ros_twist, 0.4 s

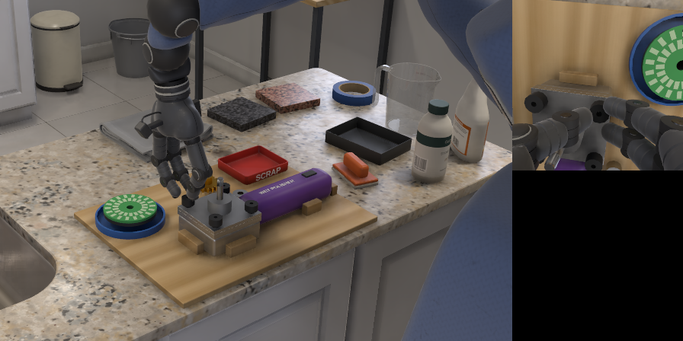R 706 61 1027, -10 -9 -99, 99 1 -10, 10, tips 0 -17 176, 15 15 178, -15 15 178. Base. Camera -369 880 1784, 65 -60 -47, -66 -75 4

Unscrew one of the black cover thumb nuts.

twist: {linear: {x: -0.002, y: -0.001, z: -0.010}, angular: {x: 0.00, y: 0.00, z: -0.01}}
gripper: {position: 0.010}
thumb: {thumb_x: 0.000, thumb_y: 0.000, thumb_z: 0.000}
index: {index_x: 0.000, index_y: 0.000, index_z: 0.000}
middle: {middle_x: 0.000, middle_y: 0.000, middle_z: 0.000}
cmd_vel: {linear: {x: 0.000, y: 0.000}, angular: {z: 0.000}}
